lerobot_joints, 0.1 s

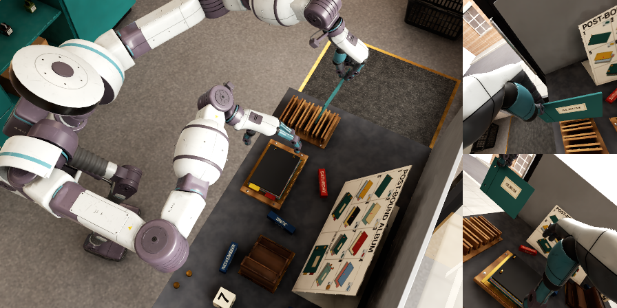R joints 136 20 -86 112 46 -98 88, 753 104 1024, 31 -6 -95, 95 -3 32, 119, tips 21 -25 144, 30 142 147, 5 143 147. L joints -39 134 101 72 79 -81 25, 928 343 1137, -2 -3 -100, -100 2 2, 0, tips 20 -50 152, 25 -66 155, 9 -53 80. Torso joints 274. Base. Camera 845 -683 2372, -14 47 -87, 97 25 -1
{"right_j1.pos": 136.5, "right_j2.pos": 20.1, "right_j3.pos": -85.8, "right_j4.pos": 111.6, "right_j5.pos": 46.0, "right_j6.pos": -97.6, "right_j7.pos": 87.7, "right_grip.pos": 100, "right_thumb_x.pos": 21.2, "right_thumb_y.pos": -25.2, "right_thumb_z.pos": 144.4, "right_index_x.pos": 29.7, "right_index_y.pos": 141.6, "right_index_z.pos": 146.6, "right_middle_x.pos": 5.4, "right_middle_y.pos": 142.5, "right_middle_z.pos": 147.1, "left_j1.pos": -38.6, "left_j2.pos": 134.1, "left_j3.pos": 100.9, "left_j4.pos": 72.1, "left_j5.pos": 79.5, "left_j6.pos": -80.8, "left_j7.pos": 25.4, "left_grip.pos": 0, "left_thumb_x.pos": 20.3, "left_thumb_y.pos": -49.7, "left_thumb_z.pos": 152.2, "left_index_x.pos": 25.2, "left_index_y.pos": -66.1, "left_index_z.pos": 155.0, "left_middle_x.pos": 9.0, "left_middle_y.pos": -53.4, "left_middle_z.pos": 80.5, "t1.pos": 274.3, "forward.pos": 0.0, "left.pos": 0.0, "turn_left.pos": 0.0}

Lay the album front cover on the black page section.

{"right_j1.pos": 139.2, "right_j2.pos": 20.0, "right_j3.pos": -87.2, "right_j4.pos": 114.9, "right_j5.pos": 40.6, "right_j6.pos": -95.9, "right_j7.pos": 86.0, "right_grip.pos": 100, "right_thumb_x.pos": 21.1, "right_thumb_y.pos": -25.5, "right_thumb_z.pos": 144.3, "right_index_x.pos": 29.7, "right_index_y.pos": 141.6, "right_index_z.pos": 146.6, "right_middle_x.pos": 5.5, "right_middle_y.pos": 142.2, "right_middle_z.pos": 147.3, "left_j1.pos": -37.6, "left_j2.pos": 134.0, "left_j3.pos": 101.0, "left_j4.pos": 73.8, "left_j5.pos": 81.8, "left_j6.pos": -86.7, "left_j7.pos": 34.0, "left_grip.pos": 0, "left_thumb_x.pos": 27.1, "left_thumb_y.pos": -84.8, "left_thumb_z.pos": 135.1, "left_index_x.pos": 32.6, "left_index_y.pos": -29.5, "left_index_z.pos": 134.1, "left_middle_x.pos": 8.9, "left_middle_y.pos": -55.4, "left_middle_z.pos": 78.7, "t1.pos": 274.6, "forward.pos": 0.0, "left.pos": 0.0, "turn_left.pos": 0.0}
